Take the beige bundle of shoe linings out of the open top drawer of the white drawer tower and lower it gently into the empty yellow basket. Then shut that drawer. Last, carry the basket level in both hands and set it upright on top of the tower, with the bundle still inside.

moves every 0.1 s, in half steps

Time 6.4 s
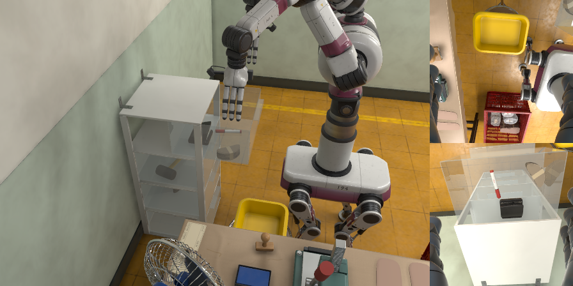C539 R538682635500600500478500402126t500425645i523574647m500574647r477574647e598599681 L518679530500600500522500598126t500576645i523426647m500426647r477426647e574601582

hold
Re504496491
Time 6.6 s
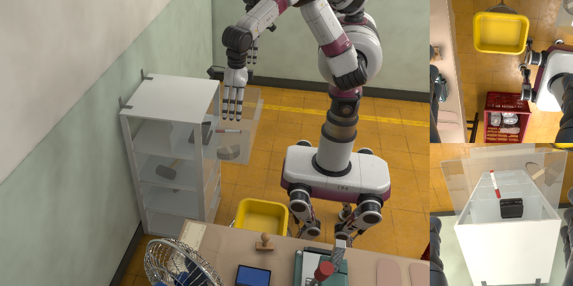C539 R538682635500600500478500402126t500425645i523574647m500574647r477574647e598599681 L518679530500600500522500598126t500576645i523426647m500426647r477426647e574601582

Re513492478
Rt500501500i500499500m500499500r500499500e516490471 Lt500498500i500502500m500502500r500502500
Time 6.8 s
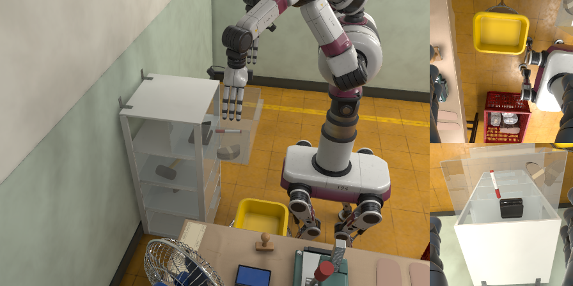C539 R538682635500600500478500402126t500425645i523574647m500574647r477574647e600598679 L518679530500600500522500598126t500576645i523426647m500426647r477426647e574600582

R503508496498498500500t500510500i500490500m500490500r500490500 L496514501500504498500t500490500i500510500m500510500r500510500
R507518493496498501500t500512500i500488500m500488500r500488500 L487532505499508494500t500488500i500512500m500512500r500512500
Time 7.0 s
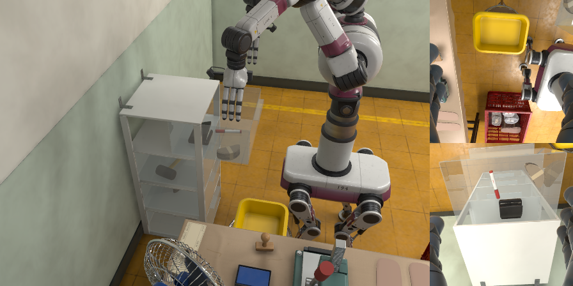C539 R539683634500600499479499402119t500430646i523567647m500567647r477567647e601597676 L517680530501600500524500597119t500570645i523433647m500433647r477433647e573601582

R512534490492496500500t500511499i500489499m500489499r500489499 L474560509500514488500t500489500i500511500m500511500r500511500
R517546485488492500500t500508499i500490499m500490499r500490499 L463580511499518484500t500492500i500511500m500511500r500511500
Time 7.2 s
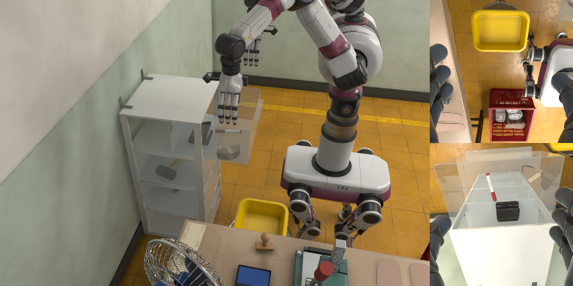C539 R540687633500600496480496402105t500437645i523560647m500560647r477560647e600597677 L514687531506600500529498596106t500563645i523440647m500440647r477440647e569604581

R524558481486490499500t500506500i500489500m500489500r500489500 L459596510500522480500t500493500i500511500m500511500r500511500
R527564477484490501500t500506500i500488500m500488500r500488500 L457602512500524480500t500494500i500511500m500511500r500511500
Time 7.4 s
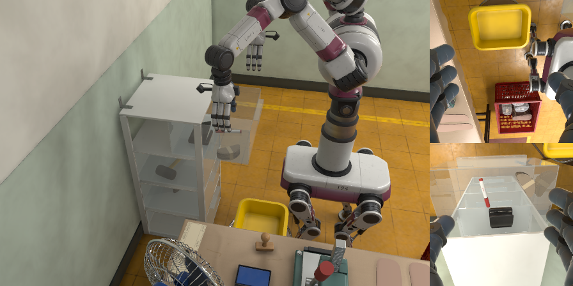C539 R543693631500600491484491402096t500440645i523553647m500553647r477553647e599598679 L510697532514599499536496593095t500559646i523447647m500447647r477447647e562609579

R530568475484490501500t500507500i500488500m500488500r500488500 L456604515502526480500t500494500i500510500m500510500r500510500
R530570475482488500500t500508499i500488500m500488500r500488500 L458604518502526480500t500493499i500504500m500504500r500504500e433584488
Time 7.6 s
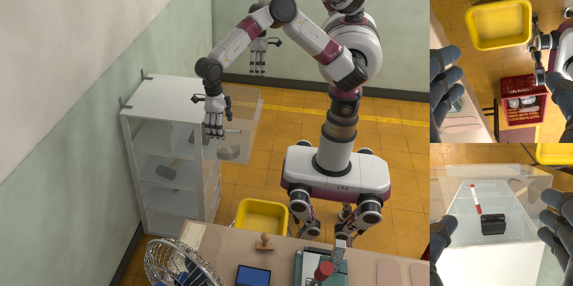C539 R546700628500599485488485402084t500444645i523546646m500546646r477546646e597600681 L505708534522598498545492589086t500556646i523453647m500453647r477453647e554617577

R530572475482488500500t500508499i500488500m500488500r500488500 L462602525502526480500t500492499i500504500m500504500r500504500e439590498
R530570475482490500500t500509500i500488500m500488500r500488500 L466596536502528480500t500491500
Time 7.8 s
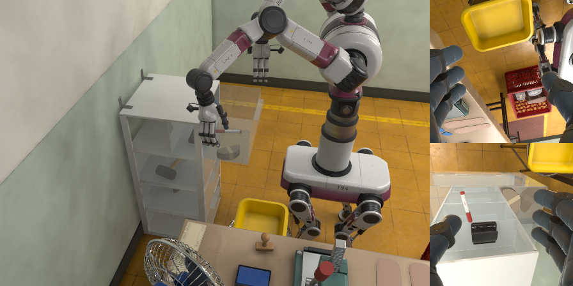C539 R549708625501598479492479403073t500449645i523539647m500539647r477539647e594602683 L502719537529596496552488584080t500552645i523454647m500454647r477454647e548627576

R530570475484490501500t500510500i500488500m500488500r500488500 L478582549504530480500t500497500i500504500m500504500r500504500
R531570476484488501500t500511500i500495500m500495500r500495500 L491566564506530483500t500502500i500501500m500501500r500501500
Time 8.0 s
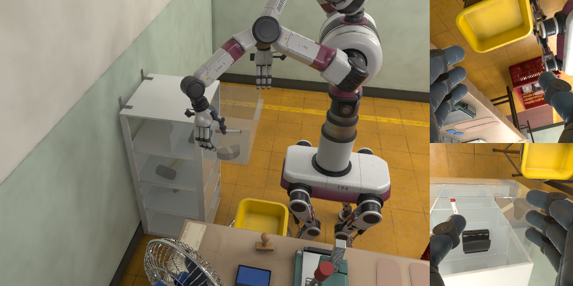C539 R552715623502596473496473404060t500454645i523532647m500532647r477532647e590605684 L500727542536593494560482578076t500549645i523456647m500456647r477456647e543635577

R529570477482488498500t500511500i500496500m500496500r500496500e462536505 L505546577507532485500t500499500i500501500m500501500r500501500
R529570477482490498500t500512500e460542504 L513530584509534487500t500486499i500507499m500507499r500507499
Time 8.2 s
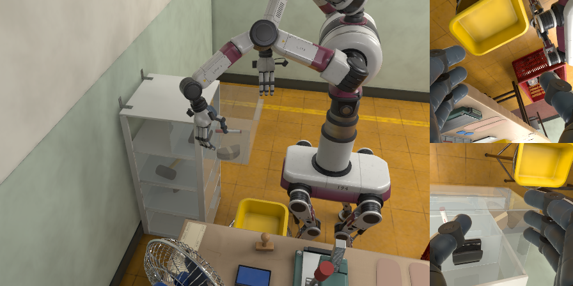C539 R555722620504594467500467406053t500460645i523531647m500531647r477531647e586609685 L501731550540591492568477570076t500550645i523456647m500456647r477456647e542639580

R529570477482490500500t500504500i500499500m500499500r500499500e458548508 L520520584510536492500t500496500i500500499m500500499r500500499
R530572475483490503500t500509498i500493499m500493499r500493499e455554509 L521514578511536496500i500498500m500498500r500498500
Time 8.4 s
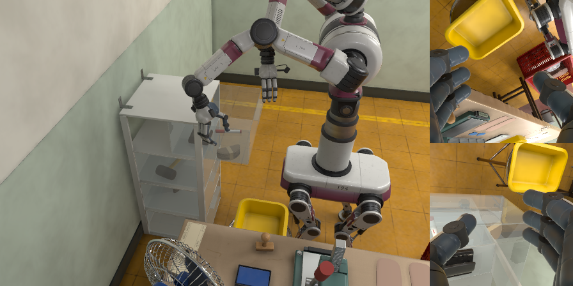C539 R558730617505592461503461408048t500464645i523530647m500530647r477530647e582614685 L503733559541591490576473560068t500544645i523458646m500458646r477458646e544640585

R527572479483492505500t500505500i500499500m500499500r500499500e456558505 L520508570510534500500
R526574481482494507500t500502500 L520508563511534504500
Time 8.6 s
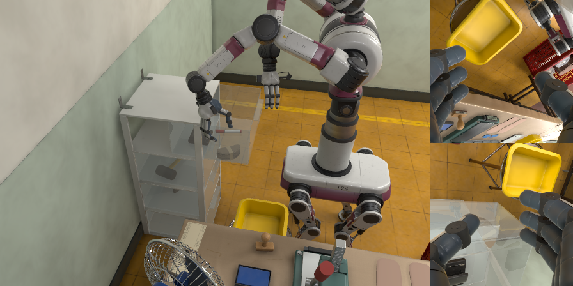C539 R561737615505590456506456411042t500468644i523527646m500527646r477527646e577620686 L505734566539591488582471549072t500546645i523456647m500456647r477456647e546638590

R519570486483500513500t500502500 L521506559511536504500e525470528
R512564492486506518500t500502500 L521504559511536504500e523462509
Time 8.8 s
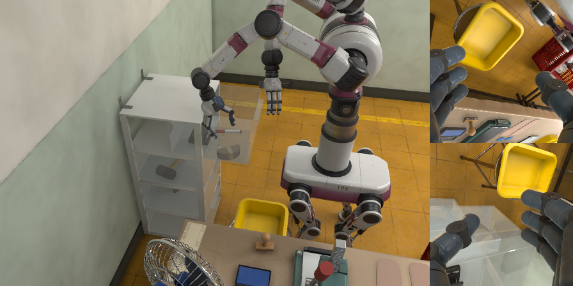C539 R563745614500587451508451413043t500468645i523529647m500529647r477529647e573626685 L507735572536592487589471536073t500546645i523456647m500456647r477456647e549635593

R504552499490510520500 L519504559511534506500e522456494
R499540504493514523500 L519504557511534506500e518460491
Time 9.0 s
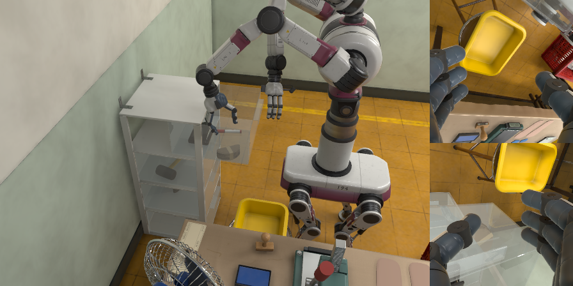C539 R563750614492585448508448415042t500469645i523529647m500529647r477529647e571629681 L509735578532594486593472524073t500546645i523456647m500456647r477456647e551631593

R496532507493516523500 L519502557511536506500e519464496
R496530509496516522500 L521504557511536506500e518472502
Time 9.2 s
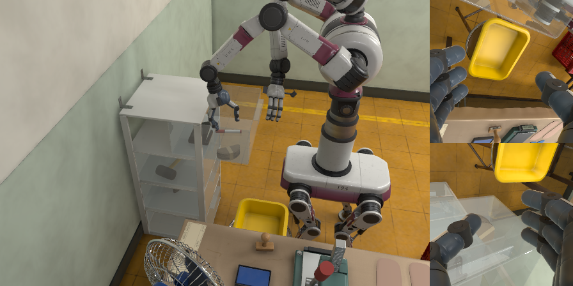C539 R562753614482583447508447416042t500469645i523529647m500529647r477529647e571630676 L511735584528595486596474510073t500546645i523456647m500456647r477456647e553627593

R494532509496516522500e488530459 L519506557511534506500e515476497
R490530508495516524500e482540476 L517504559511534506500
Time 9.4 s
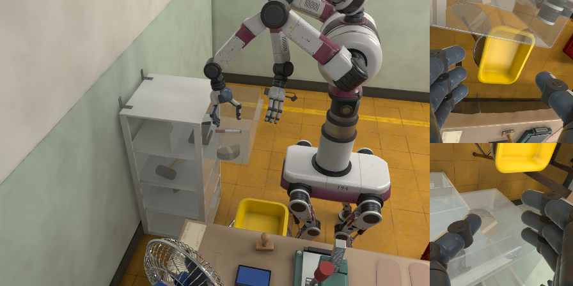C539 R561756615473580446507446416042t500470645i523529647m500529647r477529647e570633672 L513736590524596486597476497073t500546645i523456647m500456647r477456647e555625593

R494530507495516524500e477552491 L519504557511536504500
R494530507496516522500e478564498 L519504557511536506500
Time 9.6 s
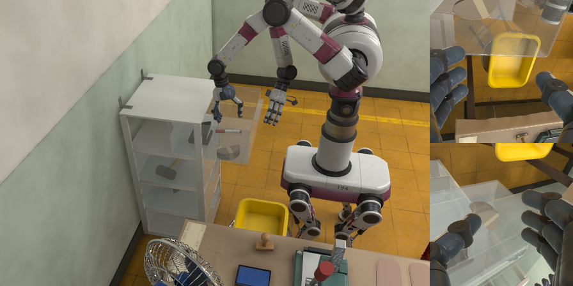C539 R561759616464576447507445417042t500470645i523529647m500529647r477529647e567638671 L515737596520597487596478483073t500546645i523456647m500456647r477456647e556623594

R494532509494516521500e476572509 L521508557511534504500e510486500
R490528508493516523500e478576518 L517502557513534507500e506482489
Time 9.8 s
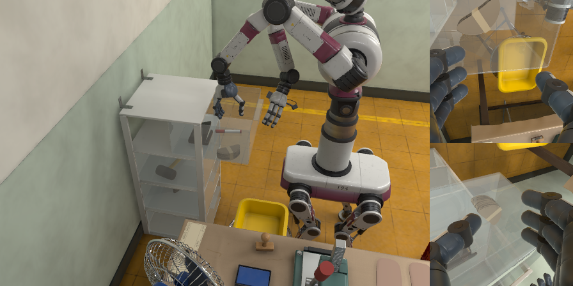C539 R559762617455572447506444418042t500470645i523529647m500529647r477529647e565645672 L516737602517598488594481471073t500546645i523456647m500456647r477456647e558621595

R499530506496516520500e479582524 L519506555511534506500e505490495
R497526505496514518500e484578529 L518506553511534506500e509492504
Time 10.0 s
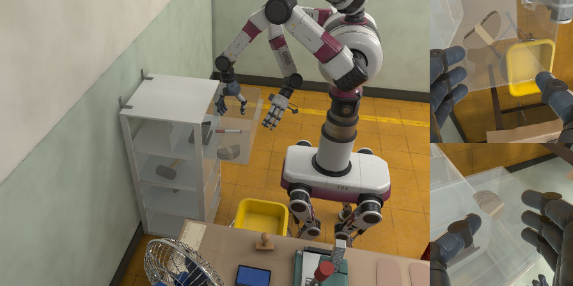C539 R559764617449569449506443418042t500470645i523529647m500529647r477529647e563654674 L518738606514599490591484461073t500546645i523456647m500456647r477456647e558620594

R495520505497510514500e490564529 L514504544509526504500
R497514504498506510500e495548524 L512502531508518502500
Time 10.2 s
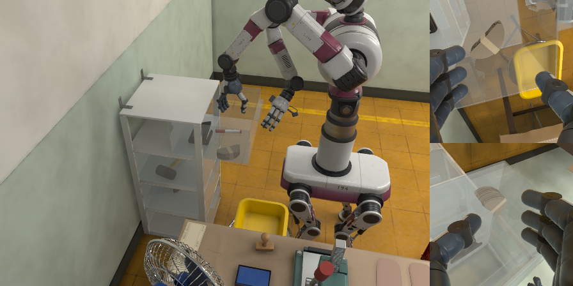C539 R558767618443565450506443418042t500470645i523529647m500529647r477529647e561661677 L520738612511599492586487450073t500546645i523456647m500456647r477456647e560619595

R500508502499504506500e497528514 L507500518504510501500
Re499512506
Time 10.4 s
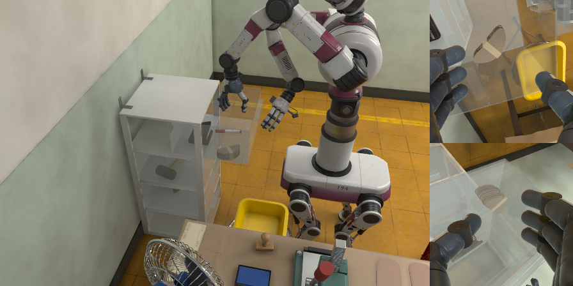C539 R558767618441564451506442419042t500470645i523529647m500529647r477529647e561664679 L520738614510599493584488448073t500546645i523456647m500456647r477456647e560619595

hold
L500500498500500500500
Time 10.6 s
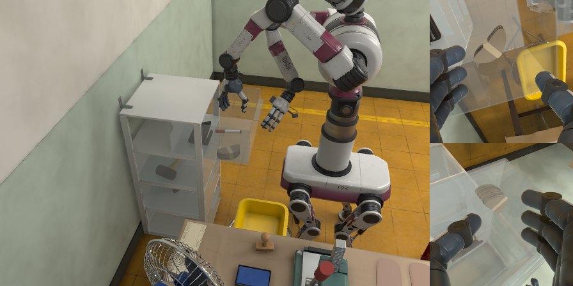C539 R558767618441564451506442419042t500470645i523529647m500529647r477529647e561664679 L520738614510599493584488448073t500546645i523456647m500456647r477456647e560619595

hold
L498506500500502500500
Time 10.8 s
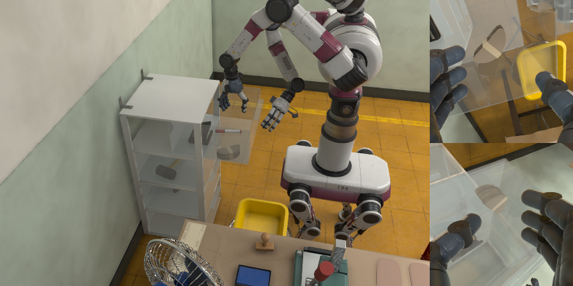C539 R558767618441564451506442419042t500470645i523529647m500529647r477529647e561664679 L520738613510599493584488447073t500546645i523456647m500456647r477456647e560619595

L498522498500506502500
L497540495498510502500
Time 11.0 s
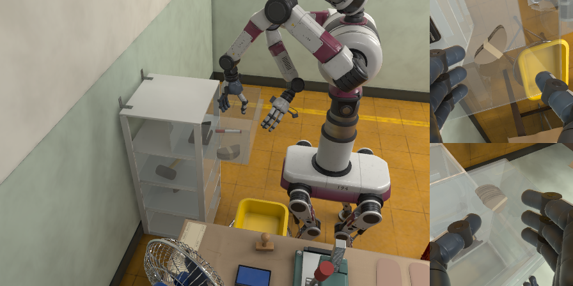C539 R558767618441564451506442419042t500470645i523529647m500529647r477529647e561664679 L520741613509599492583488445073t500546645i523456647m500456647r477456647e559620595

L497562493495514503500
L496576491495518505500
